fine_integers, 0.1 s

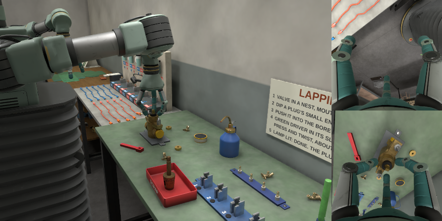R 498 -4 114, 0 0 -100, 100 1 0, 44, tips 0 -31 146, 26 15 146, -26 14 146. L 248 409 221, 0 0 -100, 0 -100 0, 142, tips 0 82 147, 71 -41 147, -71 -41 147. Base. Camera 104 -958 468, 40 86 -32, 90 -43 -3
49768,-397,11435,22130,22254,23,4438,0,-3059,14586,2641,1481,14648,-2596,1441,14621,24775,40938,22135,31399,5,-32,14210,0,8201,14657,7111,-4100,14653,-7109,-4103,14653,0,0,0

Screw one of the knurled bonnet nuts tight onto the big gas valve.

49771,-801,14810,23536,20757,-3,4778,0,-3122,14564,2849,1654,14689,-2790,1606,14642,24791,40941,22130,31406,4,-40,14210,0,8202,14656,7112,-4100,14652,-7109,-4103,14653,0,4,3
